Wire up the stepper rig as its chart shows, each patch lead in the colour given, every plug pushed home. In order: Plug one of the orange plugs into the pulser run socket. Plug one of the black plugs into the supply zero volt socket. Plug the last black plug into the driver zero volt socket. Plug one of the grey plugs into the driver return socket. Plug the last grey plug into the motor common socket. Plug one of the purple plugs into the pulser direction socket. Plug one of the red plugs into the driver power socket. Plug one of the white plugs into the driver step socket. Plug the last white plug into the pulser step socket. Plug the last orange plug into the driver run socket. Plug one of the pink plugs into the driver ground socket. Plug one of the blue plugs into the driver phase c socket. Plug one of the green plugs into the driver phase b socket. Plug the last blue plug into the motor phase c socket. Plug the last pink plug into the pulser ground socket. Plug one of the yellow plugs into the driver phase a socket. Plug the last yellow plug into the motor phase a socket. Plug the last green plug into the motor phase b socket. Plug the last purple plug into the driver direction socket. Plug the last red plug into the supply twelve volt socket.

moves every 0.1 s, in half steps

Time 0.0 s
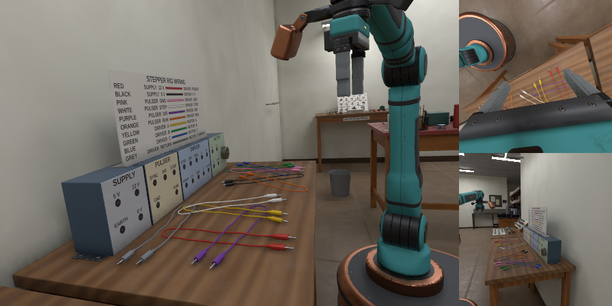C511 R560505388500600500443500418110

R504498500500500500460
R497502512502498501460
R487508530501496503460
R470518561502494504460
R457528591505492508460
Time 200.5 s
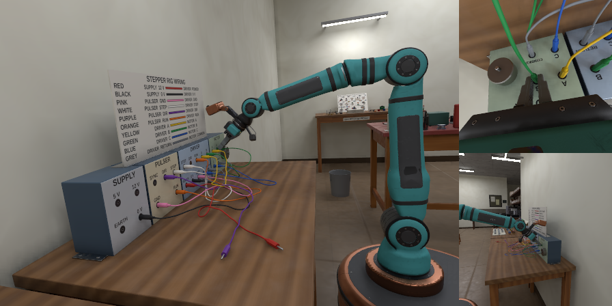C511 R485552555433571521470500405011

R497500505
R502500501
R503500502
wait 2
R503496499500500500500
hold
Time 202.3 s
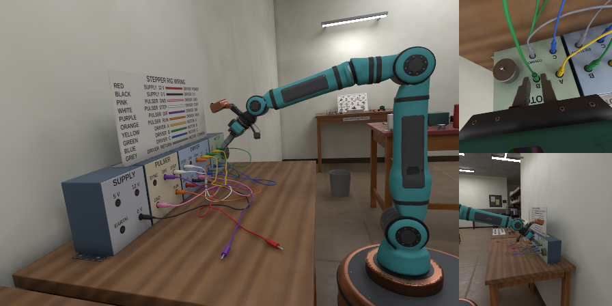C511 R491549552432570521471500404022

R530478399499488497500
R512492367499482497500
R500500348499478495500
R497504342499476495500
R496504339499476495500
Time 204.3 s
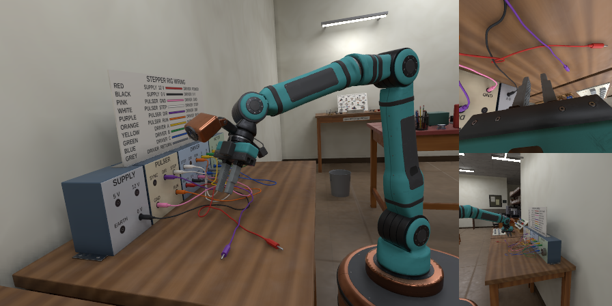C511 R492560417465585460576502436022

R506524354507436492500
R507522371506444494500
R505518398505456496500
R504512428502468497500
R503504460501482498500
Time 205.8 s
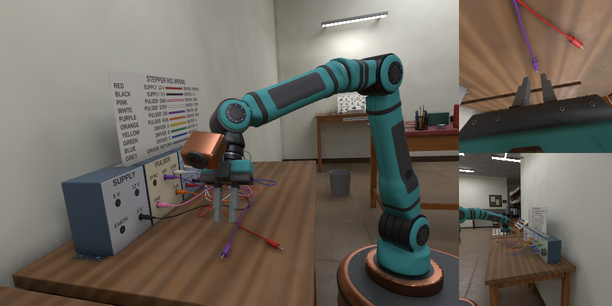C511 R493565389488588455596500473022

hold
R501512494488500504500
R502528485474500508500
R500548477458502512500
R500556472450502514500
R498554480458504512500
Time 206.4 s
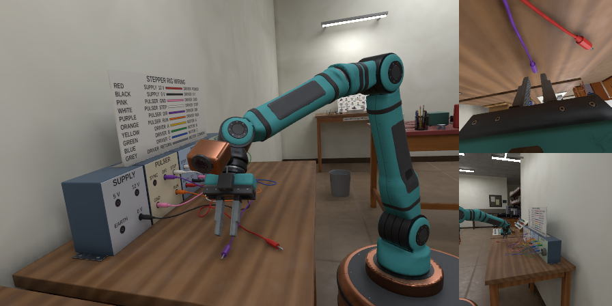C511 R493572385483576437596500473022

R497542489473502510500
R499524497
R503510499496500502478
hold
hold
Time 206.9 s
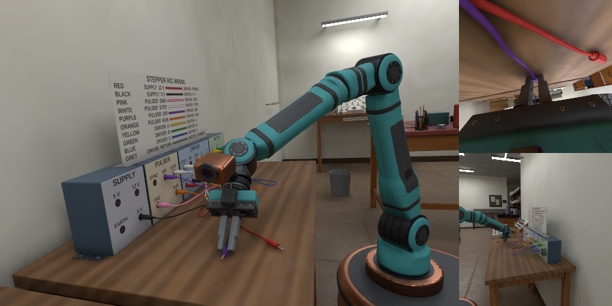C511 R492578383479567429596500472011

hold
hold
hold
R503478499508502498500
R503454502517506494500
R503426511527514490500
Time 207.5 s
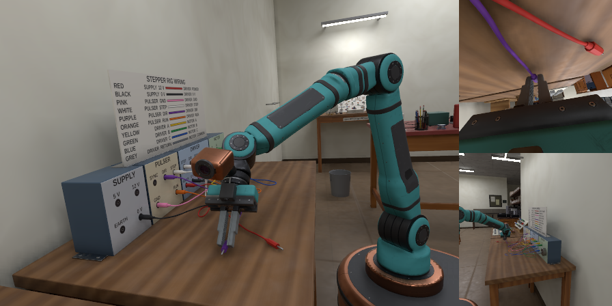C511 R492574383479572434595500470011

R500412528529526490500
R492408568519552492500
R486408606505574499500
R481416633496588507500
R479424641494592510500
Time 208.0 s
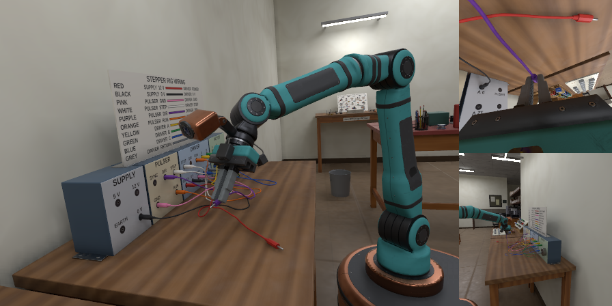C511 R489555403456578455571499430011

R478436645495590513500
R479438648495588513500
R480448658497584512500
R482462666499580513500
R485484673500572512500
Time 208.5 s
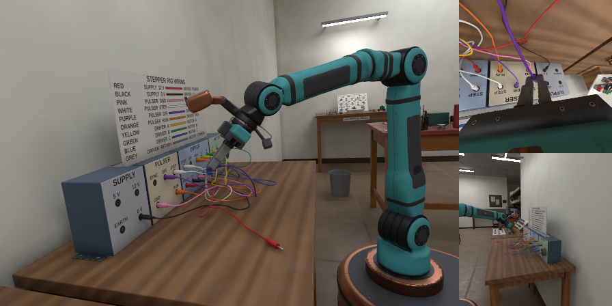C511 R484544437431572489515499401011

R488502679501562510500
R487516678503552507500
R486528676504544505500
R478532662504538505500
R469534645504532505500
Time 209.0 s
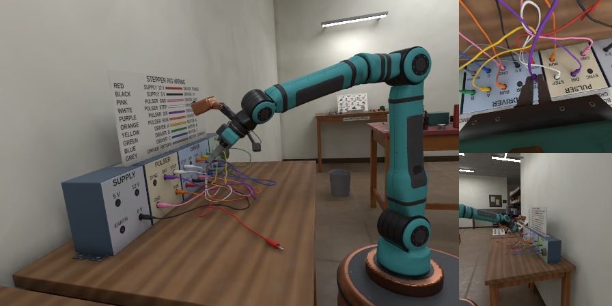C511 R479549474428568515479499402011

R458528613502522504500
R450522575502512501500
R457512542502506501500
R474506520
hold
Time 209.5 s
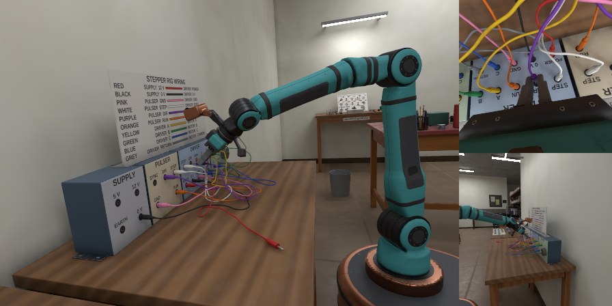C511 R470553488429567522471500404011

hold
hold
hold
R501496503
R500494504498502499500
R494494506
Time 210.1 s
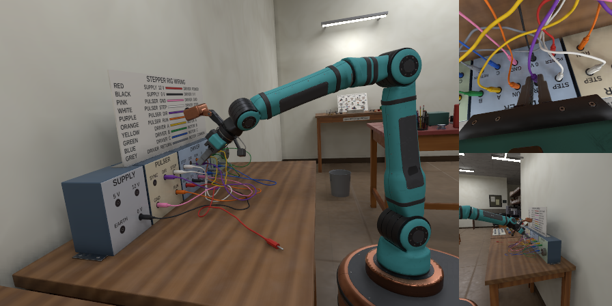C511 R470553488429567522470500405011

R491496507
R490496506
R490496506
R493496503
hold
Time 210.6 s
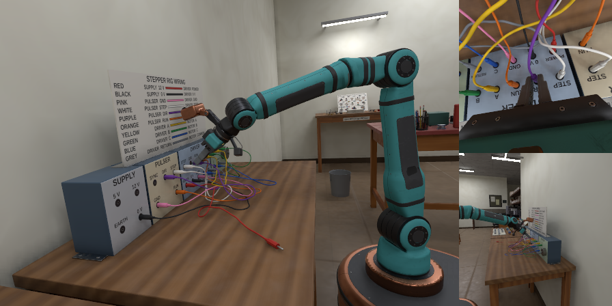C511 R467552489430567522470500405011

hold
R493498503
R485498505
R479498508
R479498508
R483498506
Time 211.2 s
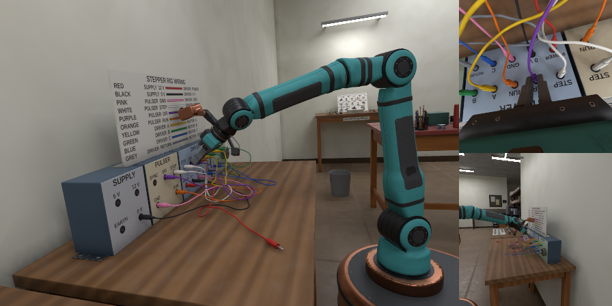C511 R465552490430568522470500405011

R491498504
R497498501
R503498499
R504498500
hold
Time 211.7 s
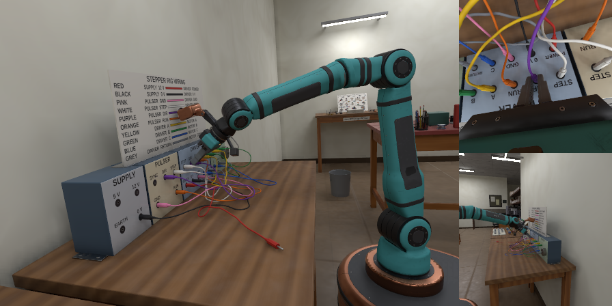C511 R465552490430567522470500405011

hold
R503498502500500500515
R503498502500500500512
hold
R503496499
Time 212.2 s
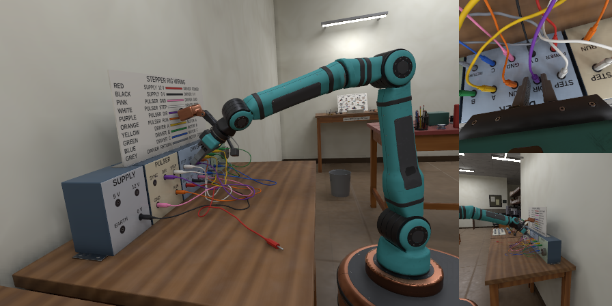C511 R465553490429567522470500405023

R512490496
R528480491
R548470475500492500500
R564464452501480498500
R566470428500462496500
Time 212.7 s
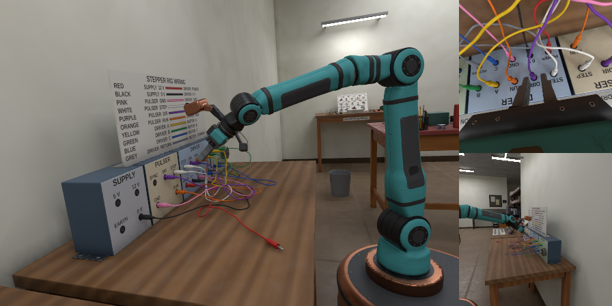C511 R473548485428568517477500403023

R557484408500444493500
R545494397499432490500
R539502393500426488500
R539500393500426488500
R541500392500424488500
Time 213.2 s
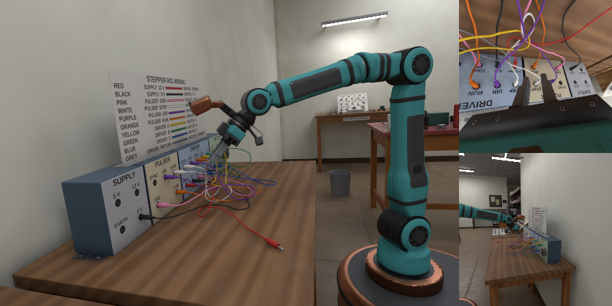C511 R483547462434573482528502404023

R550502381502414489500
R559508365504404489500
R566514355507396488500
R568522354507394488500
R569530357509394489500
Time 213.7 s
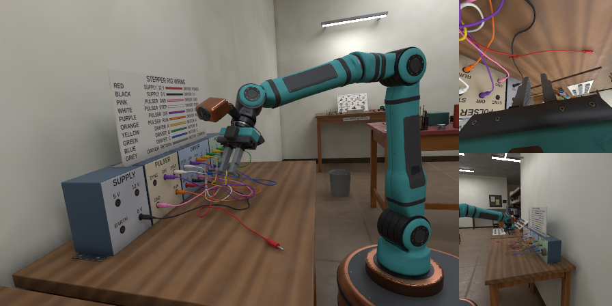C511 R496551432468580450585502448023

R571534358510394492500
R571538358513394494500
R570540363512394496500
R565542371513398498500
R562540385510406499500
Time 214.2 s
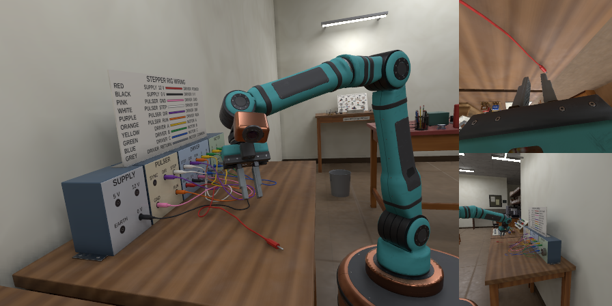C511 R511560402511587451597501525023

R548532408509424501500
R534524432507444500500
R519514460503466499500
R509506482501484498500
R503500495
